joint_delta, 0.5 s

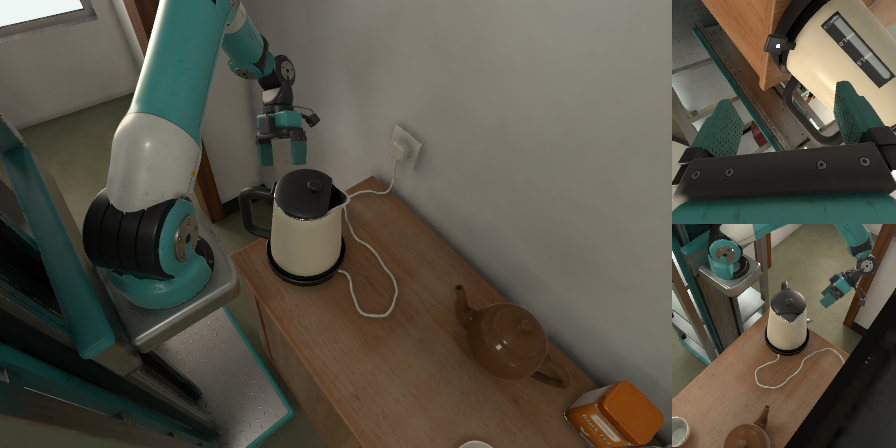R joints -43 55 96 37 70 -3, 547 77 125, -36 -62 -70, 37 -78 51, 94. Torso joints 723. Camera 237 -445 737, 40 41 -82, 78 -62 7

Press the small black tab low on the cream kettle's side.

done
